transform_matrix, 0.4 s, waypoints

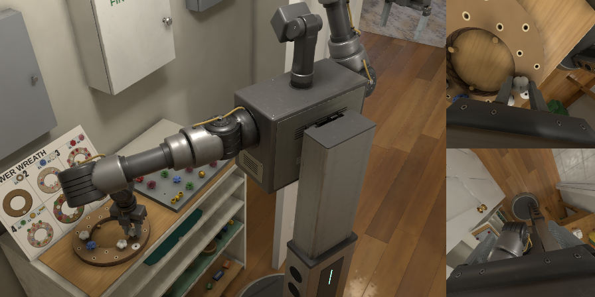R 30 -372 1486, 2 11 -99, -100 -7 -3, 110. L 280 502 897, 0 0 -100, -73 -68 0, 33. Base. Camera -736 764 2031, 67 -42 -62, -55 -83 -3
right matrix: 0.070 -0.997 0.018 0.030 -0.992 -0.068 0.107 -0.372 -0.105 -0.026 -0.994 1.486; gripper: 0.110
left matrix: 0.680 -0.733 -0.001 0.280 -0.733 -0.680 0.000 0.502 -0.001 0.001 -1.000 0.897; gripper: 0.033
base: 0.000 0.000 0.000

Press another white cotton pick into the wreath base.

left matrix: 0.680 -0.733 0.000 0.280 -0.733 -0.680 0.000 0.502 0.000 0.000 -1.000 0.887; gripper: 0.023
